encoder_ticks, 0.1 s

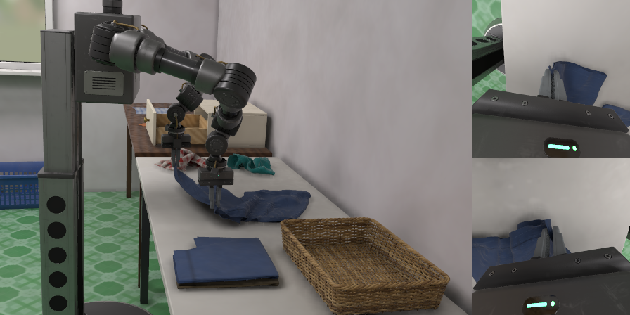R joints 79 21 -125 107 -55 -22 78, 403 -176 75, 2 0 -100, -99 -10 -1, 9. L joints 73 33 -126 132 -64 -41 102, 276 247 94, 1 1 -100, 99 14 2, 3. Torso joints 852. Base. Camera 246 -1867 666, 12 96 -24, 99 -11 6
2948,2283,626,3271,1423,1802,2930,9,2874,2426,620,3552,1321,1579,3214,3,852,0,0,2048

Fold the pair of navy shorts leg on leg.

2931,2286,622,3276,1429,1786,2930,6,2832,2426,615,3545,1335,1544,3201,4,852,0,0,2048
